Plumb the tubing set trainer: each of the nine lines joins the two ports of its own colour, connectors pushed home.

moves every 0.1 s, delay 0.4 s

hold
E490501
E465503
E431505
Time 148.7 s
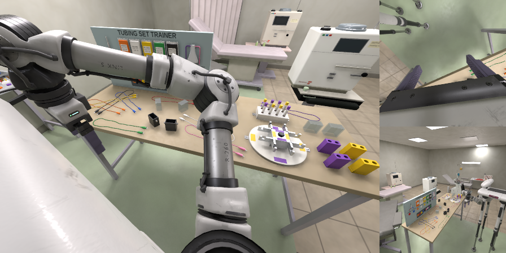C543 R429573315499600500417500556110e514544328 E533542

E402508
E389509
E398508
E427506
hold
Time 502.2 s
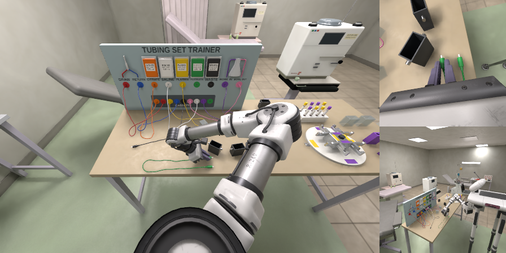C545 R522652347566574506508500400011e556563316 E500545

R477450534497475507500e508496490
R477454543498474506500e506505497
R479458548499474505500
R481462553500473504500
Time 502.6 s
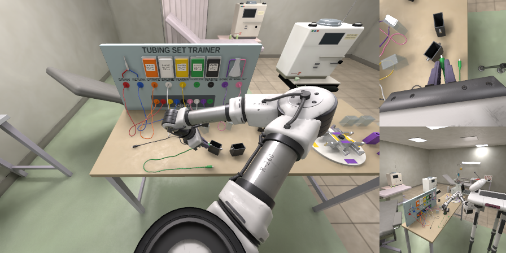C545 R517629352559580515528497404011e558547308 E500545

R483465556501473503500e499512508
R489472560503473502500e500521511
R495482564504473501500
R503493566506474500500
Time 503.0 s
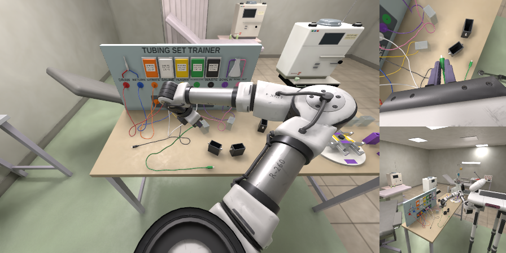C545 R507608370541585532563498422011e560546305 E500545

R509502566507474499500
R514512565508474498500
R515517564509475497500
R512522559509478497500
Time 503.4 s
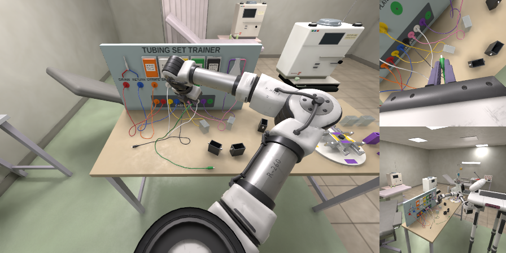C545 R503598391527585545585502447011e559551309 E500545

R508524552508482497500
R503522545506488498500
R500516538504493499500
R499509530
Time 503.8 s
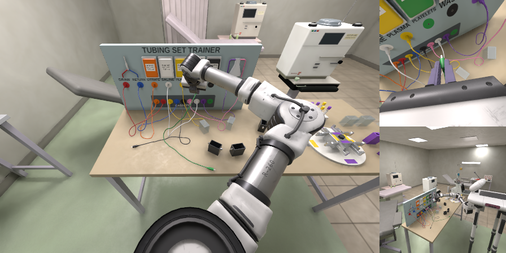C545 R509602420508579561599502484011e559563313 E500545

R500505522
R500502512
hold
hold
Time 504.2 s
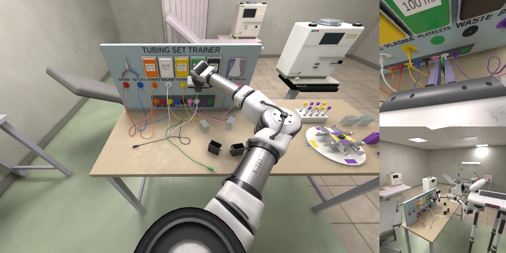C545 R510609437500574567600501499011e554570319 E500545

hold
hold
R499501505
R498500509
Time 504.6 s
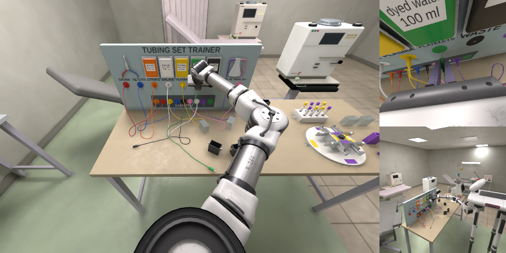C545 R510610441500574567600500499011e551570321 E500545

R498500509
R500500507
R500500506
R500500505
R499500505
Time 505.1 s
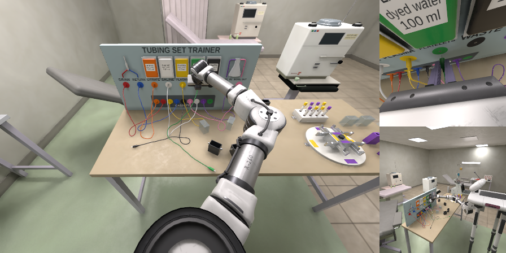C545 R510610444500574567600500499011e549571323 E500545

R500500506
R500501507
R500501508
hold
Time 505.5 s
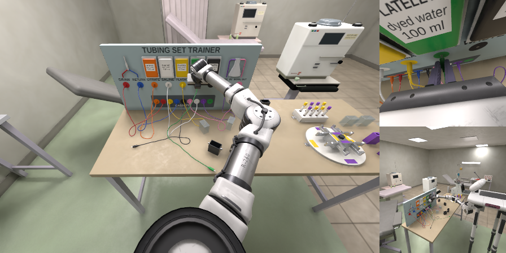C545 R510610446500574567600500499011e547571324 E500545

R500501507
hold
hold
R500501509
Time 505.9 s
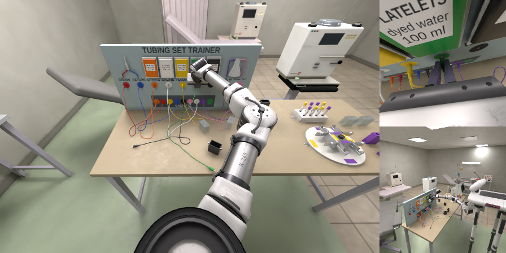C545 R510610447501575566600500499011e546571326 E500545

R500501510
R500501512
R500502511
R500502511
R500502513
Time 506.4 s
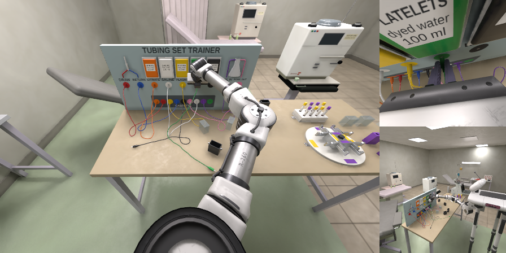C545 R510610447501575566600500499011e545571326 E500545

hold
hold
R500501508
R500500503
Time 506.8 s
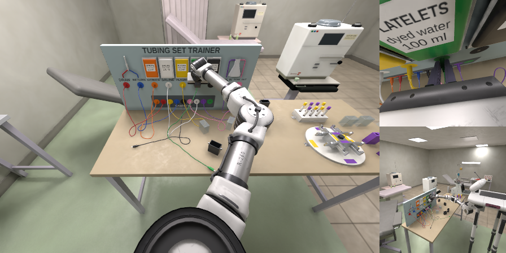C545 R510610448500576565600500499011e544572327 E500545

R500500500
R499500499
R499500499
hold
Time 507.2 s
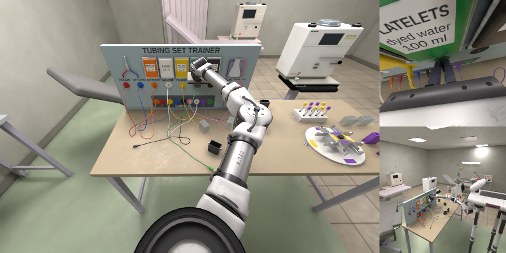C545 R510610448500576565600500499011e544571327 E500545

hold
R500500499500500500521
hold
hold
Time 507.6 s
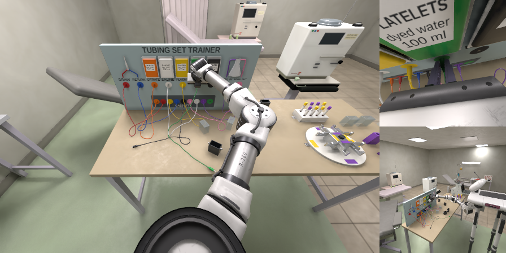C545 R510610448501574567600500499011e546571325 E500545

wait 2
R500499499
R500497497
R502489488
R507482475499502500500
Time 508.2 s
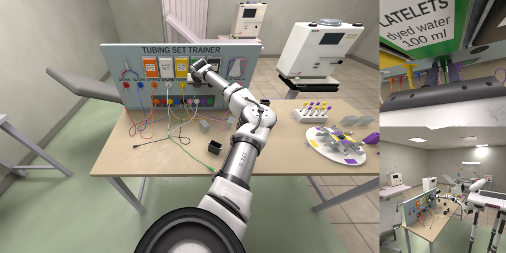C545 R510610447500574567600500499032e546571325 E500545

R515482459495508503500
R522488448491515506500
R527495442488522509500
R528500441486526509500
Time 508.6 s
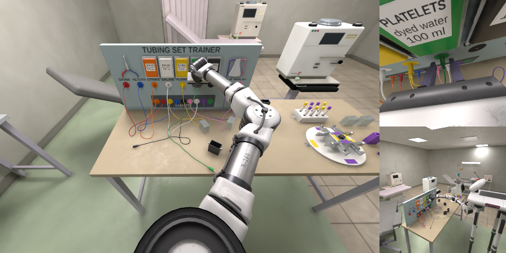C545 R511606443501574567600500498032e550569322 E500545

R529501441486529509500
R529502441486531507500
R530502440487532505500
R529502441488532504500
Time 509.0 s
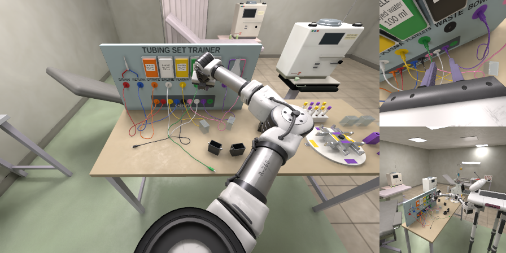C545 R519603424508582557597508476032e559564314 E500545

R527502446490529502500
R523501453492524501500
R517501464495516500500
R512500475497509500500
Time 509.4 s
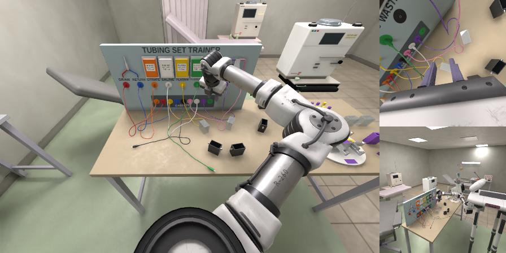C545 R532603397521592534574508433032e568558302 E500545

R507501487
hold
hold
hold
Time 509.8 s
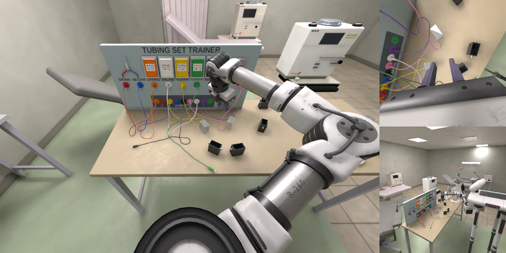C545 R539603382527594521555503417032e572555294 E500545

hold
B501501500
B502506500
B505513500
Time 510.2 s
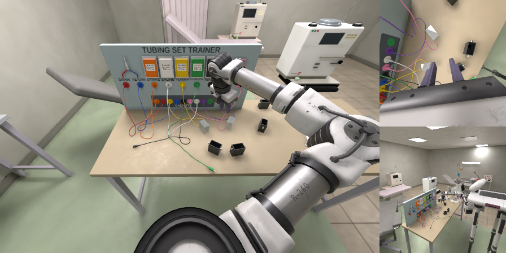C545 R540603381527594521555503416032e573555293 E500545

B507521500
B510528500
B511533500
B513537500
B514540500
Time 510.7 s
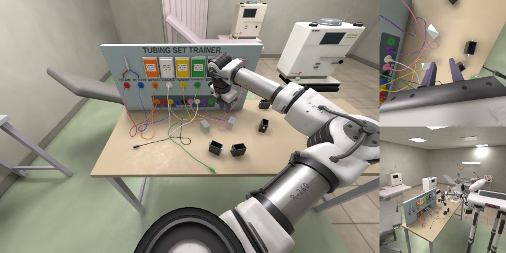C545 R540603381527594520555503416032e572555293 E500545

B515543500
B515544500
B515543500
B515542500
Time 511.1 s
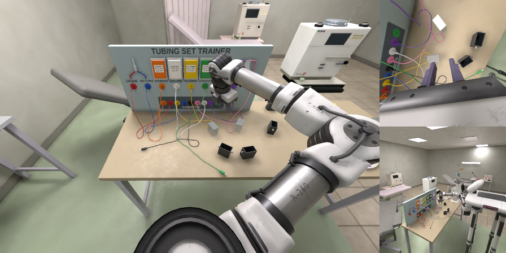C545 R540603381527594520555503416032e570555294 E500545

B514540501
R500500500 B513536501
B511531500
B509526500
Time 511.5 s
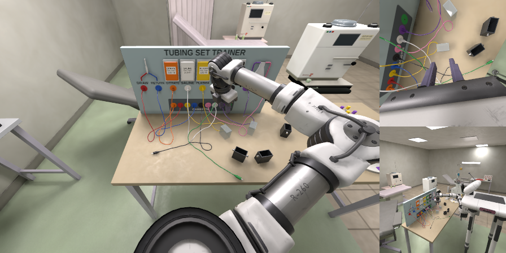C545 R540603381527594520555503416032e573555293 E500545

B507520500
B505513500
hold
hold
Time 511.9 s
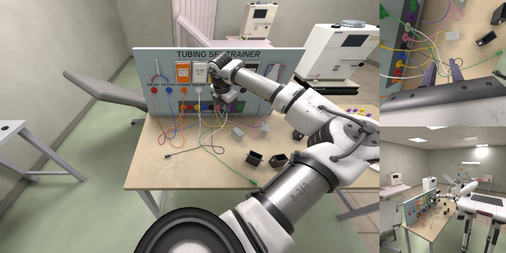C545 R540603381527594520555502416032e573555293 E500545

hold
hold
hold
hold
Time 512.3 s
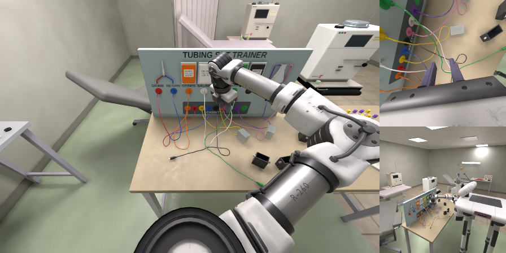C545 R540603381527594520555502416032e573555293 E500545

hold
R506507488499504500500
R513514475498508499500
R521521462496517498500
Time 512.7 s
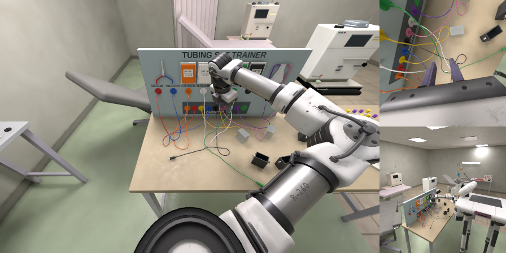C545 R540603381527594520555503416032e573555293 E500545

R524523455495525496500
R526526451495530494500
R526526450495531493500
R527526449496531491500
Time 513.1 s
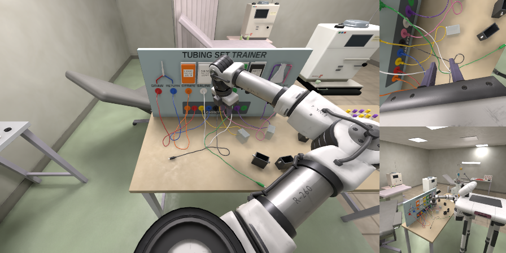C545 R542606376528594518550501414032e575555290 E500545

R526526449497530489500
R526526449498530488500e502490485
R526526450498529486500e501488487
R526527451499529485500
